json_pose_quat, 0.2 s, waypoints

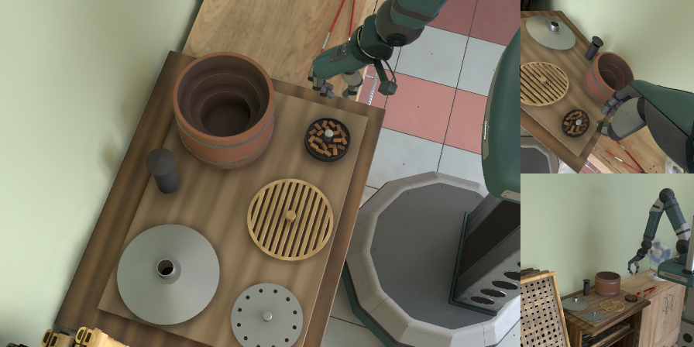R 400 32 227, -21 -1 -98, 98 5 -21, 17, tips 16 33 122, 20 63 123, 4 68 124. Camera 370 659 1331, 10 -36 -93, -96 -28 0
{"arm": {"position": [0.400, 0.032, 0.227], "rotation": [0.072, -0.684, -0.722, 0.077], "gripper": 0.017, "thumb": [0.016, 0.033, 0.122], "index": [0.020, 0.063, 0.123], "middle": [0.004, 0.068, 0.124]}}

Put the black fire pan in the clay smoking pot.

{"arm": {"position": [0.408, 0.035, 0.176], "rotation": [0.041, -0.685, -0.726, 0.042], "gripper": 0.034, "thumb": [0.015, 0.022, 0.124], "index": [0.021, 0.072, 0.125], "middle": [0.004, 0.071, 0.125]}}
